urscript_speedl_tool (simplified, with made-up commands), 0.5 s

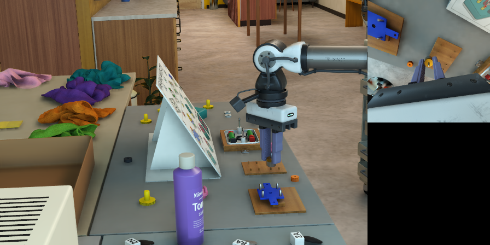R 175 454 1219, 0 100 -1, -61 1 79, 20. Base. Camera 497, -1 29 96, 100 4 0

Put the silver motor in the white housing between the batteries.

speedl(in_tool([-0.104, 0.222, -0.069, 0.01, 0.01, 0.55]), a=5)
rq_move(222)
set_base([0.000, 0.000, 0.000])
